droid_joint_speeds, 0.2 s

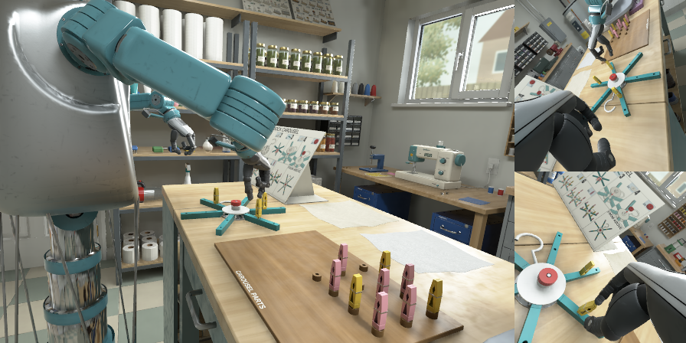R joints 52 56 -72 123 32 -69 61, 427 -205 91, -3 -1 -100, 99 16 -3, 12, tips 15 28 124, 15 66 125, 6 44 71. L joints 52 60 -61 126 70 -58 0, 377 164 153, 0 0 -100, -50 87 0, 6, tips 17 -31 107, 18 -62 108, 6 -44 74. Torso joints 434. Base. Camera -95 -855 316, 62 76 -19, 78 -62 5

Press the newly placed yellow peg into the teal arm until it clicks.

[-0.06, -0.02, -0.02, -0.08, -0.06, 0.08, 0.00, 0.87, 0.000, 0.000, 0.000, 0.000, 0.000, 0.000, 0.000, 0.003, 0.007, 0.01, -0.01, 0.00, -0.01, 0.00, -0.01, 0.00, 0.93, 0.000, 0.000, 0.000, 0.000, 0.000, 0.000, 0.000, 0.000, 0.000, 0.000, 0.000, 0.000, 0.00]
